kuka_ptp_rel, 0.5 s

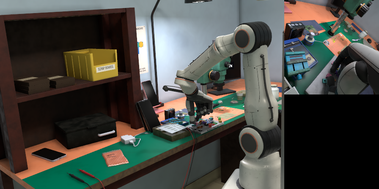R joints 27 -1 123 -65 59 80, 438 -330 25, 1 -6 -100, -3 -100 6, 2, tips 24 49 154, 26 84 157, 9 62 106, -14 57 94, -30 56 84. Torso joints 269. Camera -201 1183 560, 52 -83 -22, -86 -51 -8

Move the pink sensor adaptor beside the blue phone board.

PTP_REL {A1 0.02, A2 0.36, A3 0.17, A4 -0.21, A5 -0.42, A6 0.64}
GRIP(0.0)
SET_thumb({thumb_x 0.0, thumb_y 4.4, thumb_z -0.3})
SET_index({index_x -0.9, index_y -4.4, index_z 0.1})
